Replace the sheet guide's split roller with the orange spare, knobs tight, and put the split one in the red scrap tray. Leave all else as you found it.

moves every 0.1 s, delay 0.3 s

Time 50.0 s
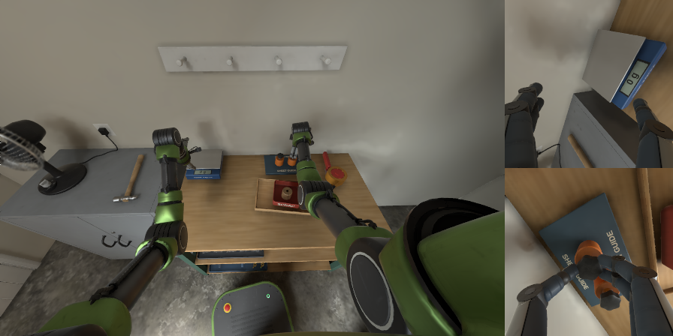C549 R564679431499600500456499410026t500478644i512521646m488521646e554625329 L423650402489567574525574437126t500575645i512426647m488426647e436636294

hold
hold
hold
Rt500516494i500488496m500485495
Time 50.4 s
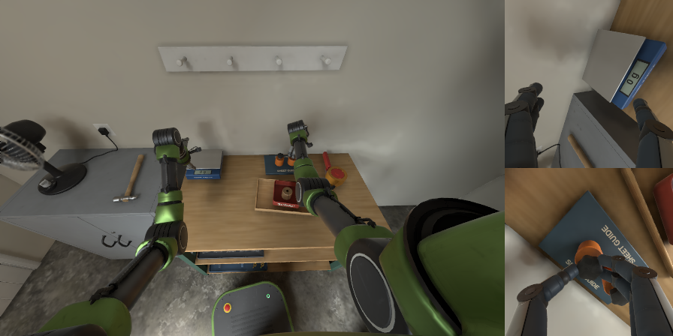C549 R564679431500600500441500420026t500478644i512521646m488521646e553624330 L423650402489567574525574437126t500575645i512426647m488426647e436636294

R499500497500498500500t500501500i500499500m500499500
R499500497500488499500t500499500i500501500m500501500
R499500497500479499500t500498500i500503500m500503500
R498499496500480500500t500498500i500504500m500504500
R499498493500487500500t500496500i500506500m500506500
R505497485t500496500
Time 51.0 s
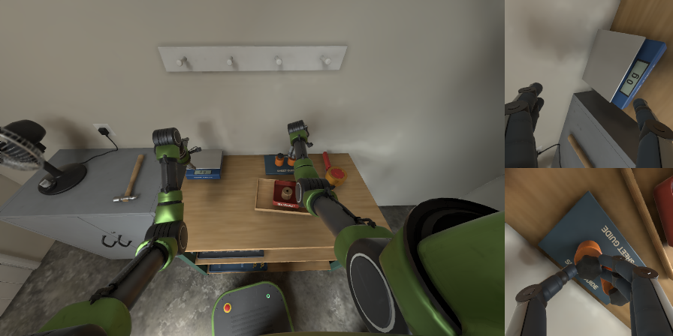C549 R564679431500600500448500414031t500474645i512522646m488522646e554626329 L423650402489567574525574437126t500575645i512426647m488426647e436636294

R511498476t500496500
R507498468t500498500i500502500m500502500
R496499465
R480499471t500502500
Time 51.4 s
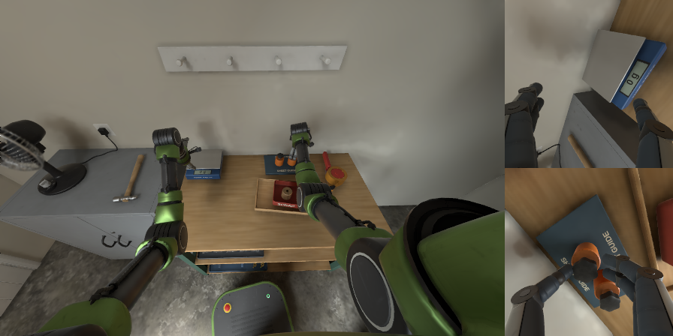C549 R565679428500600500458500409043t500467645i512527646m488528646e555630325 L423650402489567574525574437126t500575645i512426647m488426647e436636294

R468499483t500505500
R463499501t500506500
R465499519t500504500
R481499532i500501501
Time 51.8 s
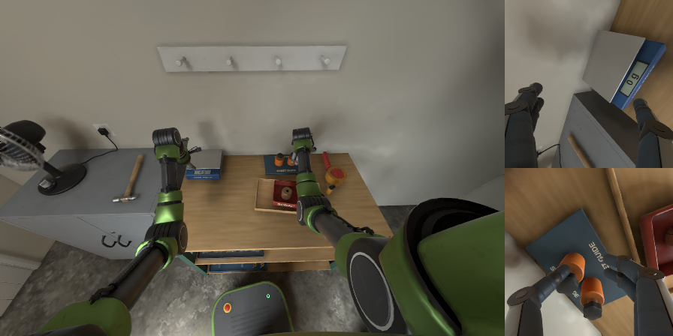C549 R563679419501600500457500410045t500466645i512528646m488529646e553638317 L422650402489567574525574437126t500575645i512426647m488426647e435636294

R500500536t500496501
R519500528t500494501
R533499515t500492502
R536498496t500493501
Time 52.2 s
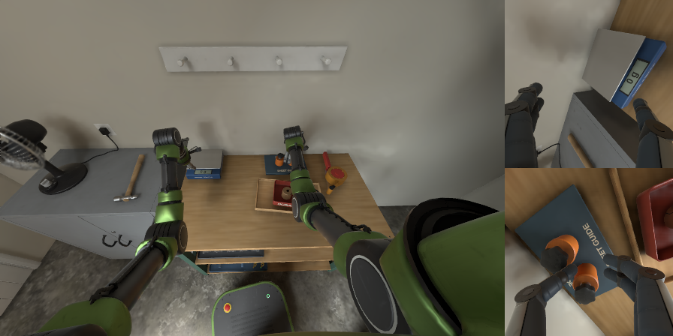C549 R556679426500600500458500409037t500475644i512529647m488529646e552632324 L423651403489567574525573437126t500575645i512426647m488426647e437635294

R533499479t500495501
R516499468
R498499465t500502500
R480498473
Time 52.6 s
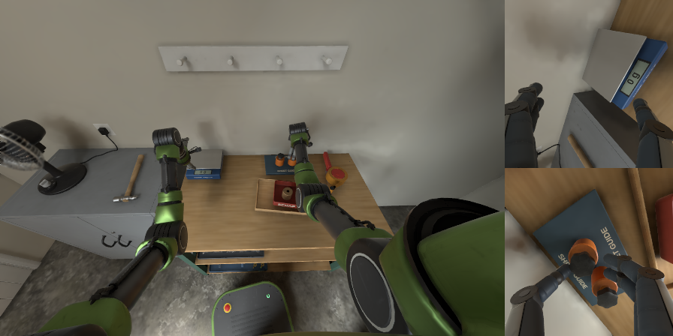C549 R565679427500600500458500409047t500465646i512529647m488529646e555630324 L423650402489567574525574437126t500575645i512426647m488426647e436636293

R468499484t500504499
R465499503t500505499
R466499520t500503499
R482499532
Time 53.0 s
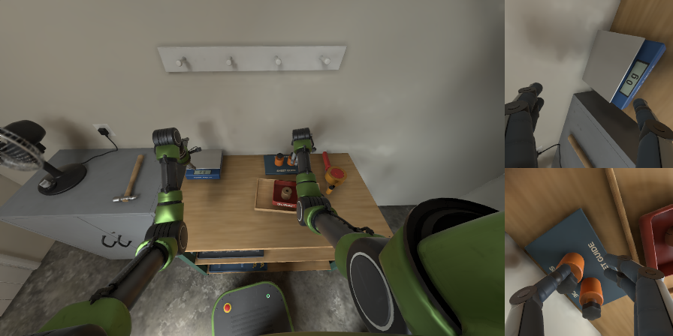C549 R563679419501600500457500410045t500467646i512529647m488529646e553638317 L422650402489567574525574437126t500575645i512426647m488426647e436636294

R500500535t500494501
R519500528t500493501
R532499516t500491502
R536499497t500492501
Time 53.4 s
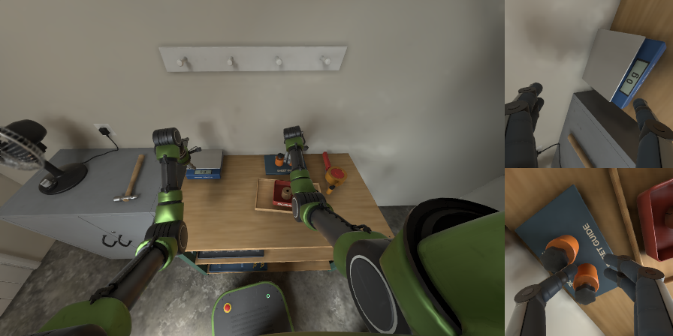C549 R556679426500600500458500409037t500475644i512529647m488529646e551632324 L423651403489567574525574437126t500575645i512426647m488426647e437636294

R533499480t500495501
R516499468
R499498465t500501500
R480499473t500503500
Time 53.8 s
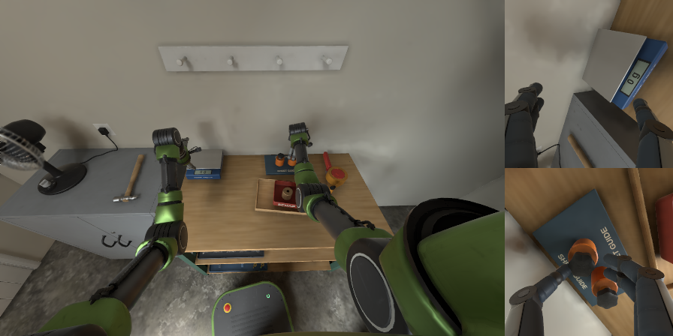C549 R565679427500600500458500409048t500464646i512529647m488529646e555630324 L423650402489567574525574437126t500575645i512426647m488426647e436636293

R469499484t500505500
R465499503t500506499
R466499519
R481499532
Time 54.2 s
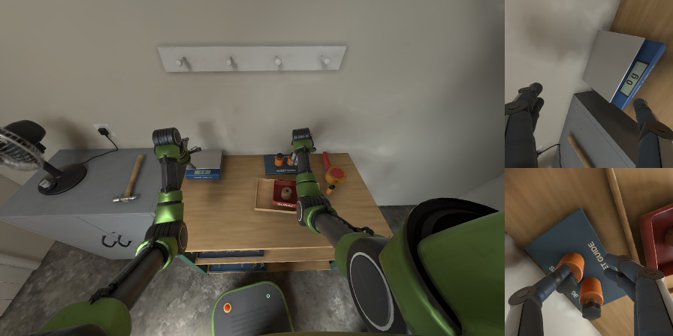C549 R563679419501600500457500410046t500466646i512529647m488529646e554638317 L422650402489567574525574437126t500575645i512426647m488426647e436636294

R499500535t500495501
R519500528t500493502
R532500516t500492502
R536499497t500493501
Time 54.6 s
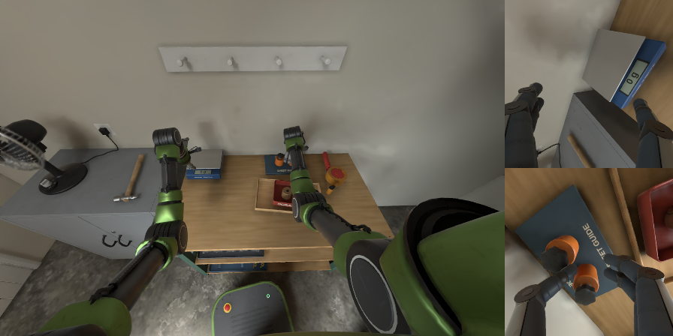C549 R555679424500600500458500409037t500475644i512529647m488529646e551634321 L423650403489567574525574437126t500575645i512426647m488426647e437636295

R533500480t500495501
R517499468t500499500
R499499465t500502500
R480498472
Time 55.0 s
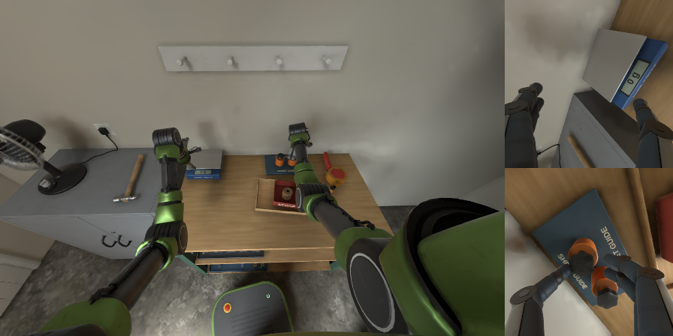C549 R565680427500600500458500409047t500465646i512529647m488529646e555630324 L423650402489567574525574437126t500575645i512426647m488426647e436636293

R469499484t500504499
R465499502t500505499
R466499520
R482499532
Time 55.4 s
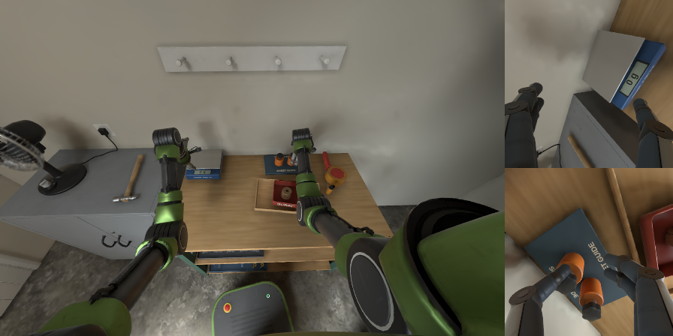C549 R563680418501600500457500410046t500466646i512529647m488529646e553638317 L422650402489567574525574437126t500575645i512426647m488426647e436636294

R500500536
R519500528t500493502
R531499518t500492502
R529499507t500492501
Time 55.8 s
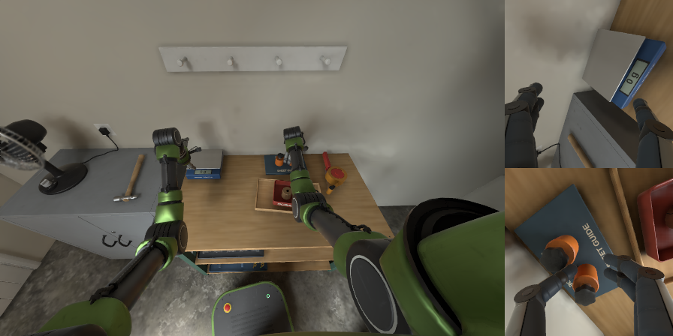C549 R556680426500600500458500409037t500475644i512529647m488529646e551632324 L423651403489567574525574437126t500575645i512426647m488426647e437636294

hold
hold
Rt500503500
Rt500504500
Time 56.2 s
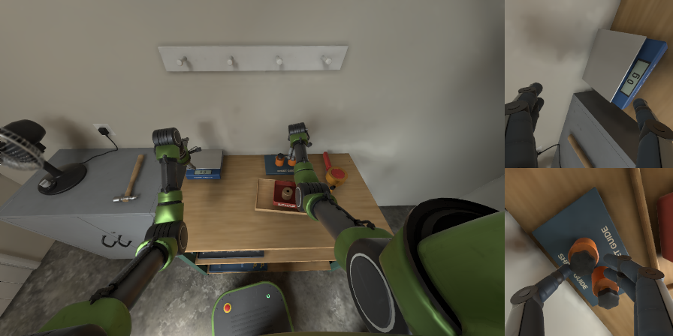C549 R563680430500600500458500409046t500466646i512529647m488529646e554628327 L422650402489567574525574437126t500575645i512426647m488426647e436636293

hold
hold
R508499488
R513499478
